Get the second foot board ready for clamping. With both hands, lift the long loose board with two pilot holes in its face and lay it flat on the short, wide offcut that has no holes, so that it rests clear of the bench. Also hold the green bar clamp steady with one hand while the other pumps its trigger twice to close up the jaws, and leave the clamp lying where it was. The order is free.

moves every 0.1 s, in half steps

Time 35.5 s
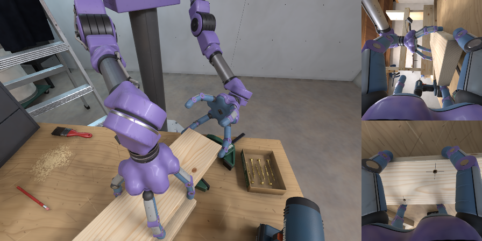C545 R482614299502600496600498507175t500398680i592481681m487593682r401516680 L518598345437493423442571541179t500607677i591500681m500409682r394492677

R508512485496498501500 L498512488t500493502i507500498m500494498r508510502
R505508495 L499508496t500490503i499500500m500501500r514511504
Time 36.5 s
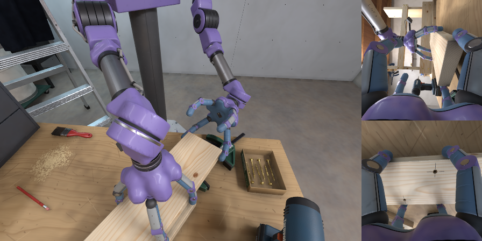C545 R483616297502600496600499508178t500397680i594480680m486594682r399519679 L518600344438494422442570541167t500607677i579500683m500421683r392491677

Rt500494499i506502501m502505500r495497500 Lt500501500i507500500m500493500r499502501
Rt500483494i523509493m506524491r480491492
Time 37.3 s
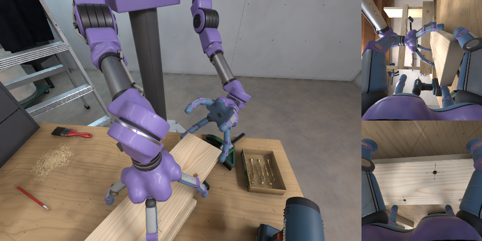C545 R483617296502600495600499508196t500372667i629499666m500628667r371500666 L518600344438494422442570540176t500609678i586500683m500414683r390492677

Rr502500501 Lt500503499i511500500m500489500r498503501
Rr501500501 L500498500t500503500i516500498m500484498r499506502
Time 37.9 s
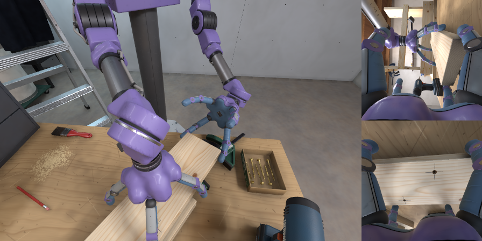C545 R483617296502600495600499508196t500372667i628500667m500627667r372500667 L518599344438494422442571540195t500617676i610500679m500390679r384502676

L500492502t500501499i506500497m500494497r496504497
L500492500t500505496i510500494m500490494r490501492
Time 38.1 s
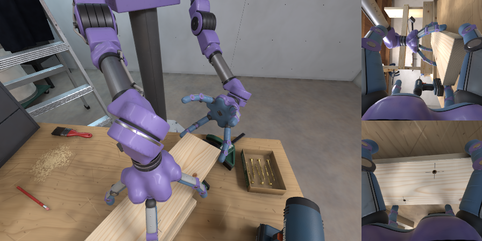C545 R483617296502600495600499508196t500372667i628500667m500627667r372500667 L518598344438494422442571541195t500618674i615500676m500385676r380504673

L500492500t500500499i504500497m500496497r498497498
R500502500 L500492500t500507495i510500493m500490493r493496495
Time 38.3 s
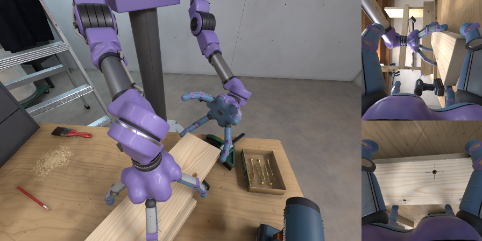C545 R483617296502600495600499508196t500372667i628500667m500627667r372500667 L518597344438494422442570541195t500620673i619500674m500381674r377502670

L500492500t500503498i505500497m500495497r500497500
L500490500t500510492i511500492m500489492r492499495
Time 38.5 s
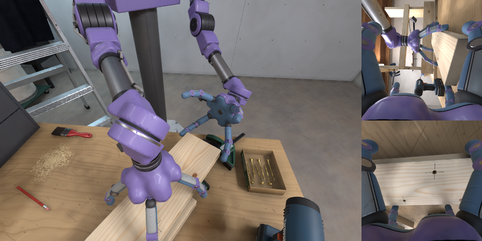C545 R483617296502600495600499508196t500372667i628500667m500627667r372500667 L518596344438494422442570541195t500624670i623500671m500377671r375500669

R500496500 L503490504t500507494
R500476500 L512492516
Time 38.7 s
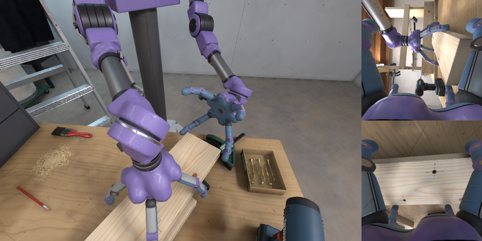C545 R483617297502600495600499508196t500372667i627500667m500627667r372500667 L518595344438494422442570541195t500630665i629500666m500371666r370500666

R498454502 L525492533i503500498
R495434511 L535488552
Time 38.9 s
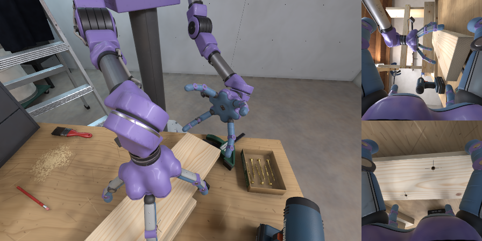C545 R483611297502600494600499508196t500372667i627500667m500627667r372500667 L522594349438494422442570541195t500631664i631500665m500370665r369500666

R489426522 L541486567
R484422532 L541482575498500500500
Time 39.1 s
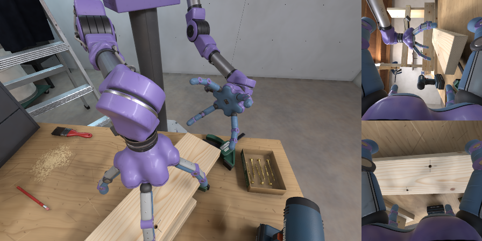C545 R482602300502600494600498508196t500372667i627500667m500627667r372500667 L526592356438495422442570541195t500631664i631500665m500370665r369500665

R479424541 L539478577
R479436541 L532478568
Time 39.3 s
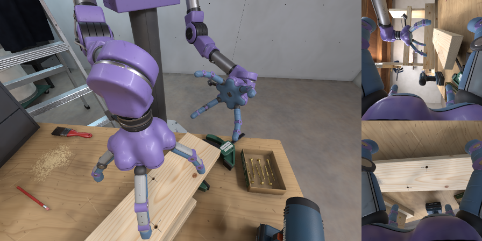C545 R480594304502600493600498508196t500372667i627500667m500627667r372500667 L530590364438495421442571541195t500631664i631500665m500370665r369500665

R482452533 L524484555
R489470520 L515492532
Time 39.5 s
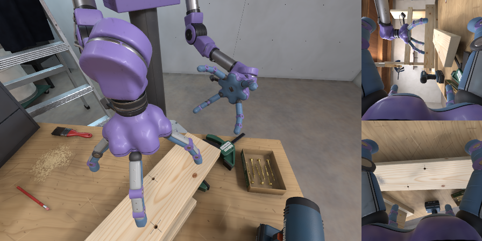C545 R478590307502600493600498508196t500372667i627500667m500627667r372500667 L532589370438494421442571541195t500631664i631500665m500370665r369500665

L506496513
hold
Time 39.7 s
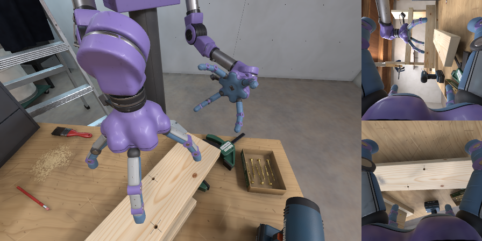C545 R478589308502600494600499508196t500372667i627500667m500627667r372500667 L533588370438494422442571540195t500631664i631500665m500370665r369500665

hold
hold
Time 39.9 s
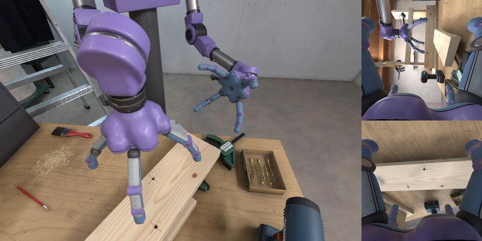C545 R478589308502600494600499508196t500372667i627500667m500627667r372500667 L533588370438494422442571540195t500631664i631500665m500370665r369500665

hold
hold
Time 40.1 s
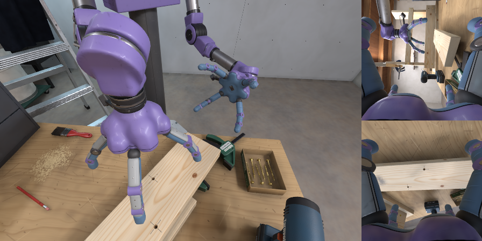C545 R478589308502600495600499508196t500372667i627500667m500627667r372500667 L533588370438493422442571540195t500631664i631500665m500370665r369500665

hold
hold
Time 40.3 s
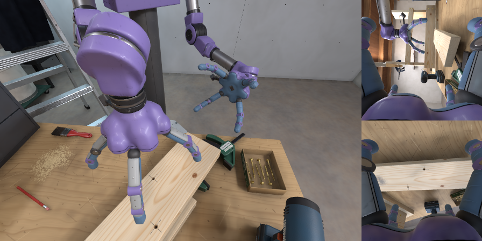C545 R478589308502600495600499508196t500372667i627500667m500627667r372500667 L533588370438493422442571540195t500631664i631500665m500370665r369500665

hold
hold
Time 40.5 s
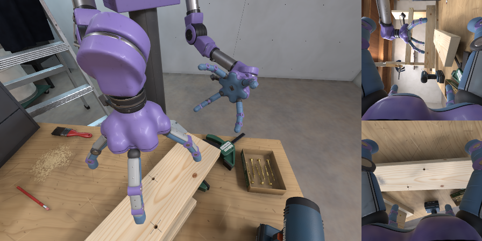C545 R478589308502600495600499508196t500372667i627500667m500627667r372500667 L533588370438493422442571540195t500631664i631500665m500370665r369500665

done
